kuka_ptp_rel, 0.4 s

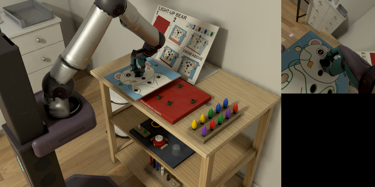R joints 23 39 26 100 28 50 -112, 493 87 88, 0 0 -100, -2 100 0, 22, tips 15 26 124, 24 64 126, 7 62 125, -10 42 56, -22 41 51. Torso joints 620. Base. Camera -244 -885 876, 48 64 -60, 77 -63 -5

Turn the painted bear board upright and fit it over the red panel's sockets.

PTP_REL {A1 4.83, A2 -4.36, A3 -2.36, A4 6.64, A5 11.94, A6 -12.97, A7 7.05}
GRIP(6.8)
